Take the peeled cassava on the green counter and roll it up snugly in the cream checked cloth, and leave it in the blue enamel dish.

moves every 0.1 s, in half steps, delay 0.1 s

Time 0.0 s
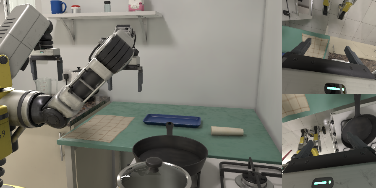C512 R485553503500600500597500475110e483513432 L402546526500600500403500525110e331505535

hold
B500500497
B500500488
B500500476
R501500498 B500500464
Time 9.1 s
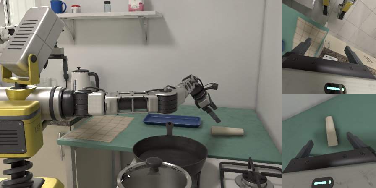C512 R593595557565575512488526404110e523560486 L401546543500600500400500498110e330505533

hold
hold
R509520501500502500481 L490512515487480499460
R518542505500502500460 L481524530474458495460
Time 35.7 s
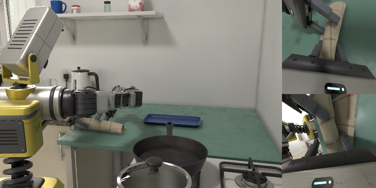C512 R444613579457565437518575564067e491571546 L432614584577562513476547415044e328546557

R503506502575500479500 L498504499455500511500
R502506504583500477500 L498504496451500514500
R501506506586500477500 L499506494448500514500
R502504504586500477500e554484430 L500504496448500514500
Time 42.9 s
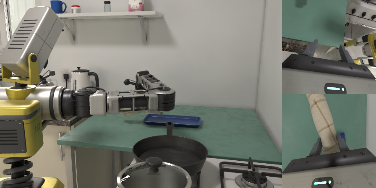C512 R500595599489581558520445581048e522561497 L397587577568570481474500404070e300543547

R606504542
R605506544e491494540 Le498500499
R605510544
R599508542
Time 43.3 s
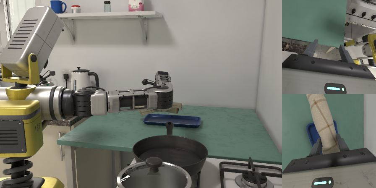C512 R523596608488580558519444581048e521560503 L397587577568570481474499404070e300543547

R591510537
R575506531
R554504523
R534504514
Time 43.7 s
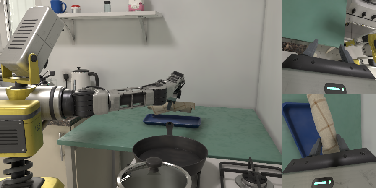C512 R541598615488580558519444581048e516560517 L397587577568570481474499404070e300543547

R515500507
hold
hold
hold
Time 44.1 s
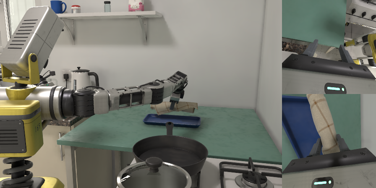C512 R544599617489580558519444581048e513560523 L397587577568570481474499404070e300543547

hold
R498502499
R498516496
R498532492497500501500
R499542487
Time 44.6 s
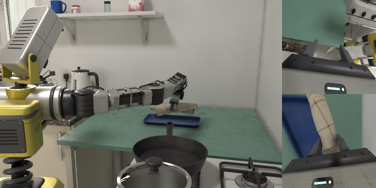C512 R544601616489581558519444581048e514561522 L397587577568570481474499404070e300543547

R496546483494500501500
R494540480492500502500
R493532481492500502500
R494526480492500502500
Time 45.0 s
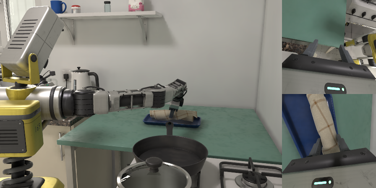C512 R543611613488583554520449583048e515564520 L397587577568570481474499404070e300543547

R496522481492500502500
R497510486
R500506493
R501506498497500501500
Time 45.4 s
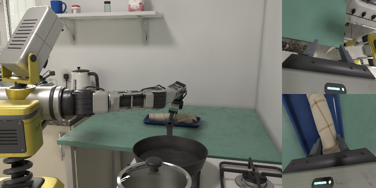C512 R542614610488585551520452585048e516565518 L397587577568570481474499404070e300543547

R501506498
hold
hold
R501504498497500501515
R501500498497500501518
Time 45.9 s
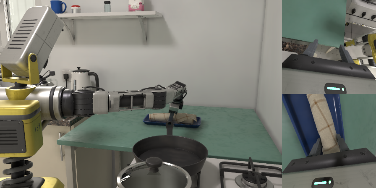C512 R542614610487585551520452585048e516565518 L397587577568570481474499404070e300543547

R501482491
R503464481
R506452473
R503446469
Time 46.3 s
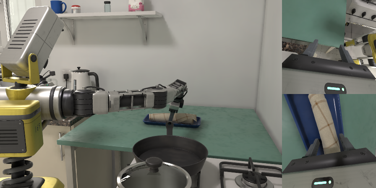C512 R543610607487586550521453586066e517564516 L397587577568570481474499404070e300543547

R500438462
R496432457
R491430454
R489434455
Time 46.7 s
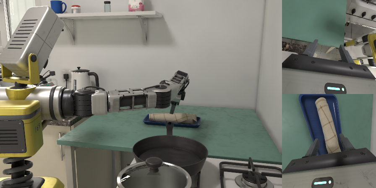C512 R543597599488586550521453586066e520561507 L397587577568570481474499404070e300543547

R490448463
R495464475
R496484488
hold
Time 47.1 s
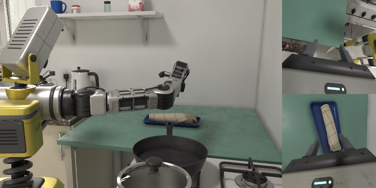C512 R541585592488586550521453586066e522559500 L397587577568570481474499404070e300543547

R500500500
hold
hold
hold
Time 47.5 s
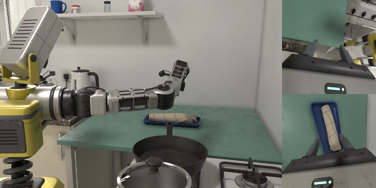C512 R541585591487586550521453586066e522559500 L397587577568570481474499404070e300543547

hold
hold
hold
hold
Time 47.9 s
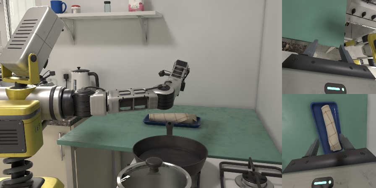C512 R541585591487586550521453586066e522559500 L397587577568570481474499404070e300543547

done
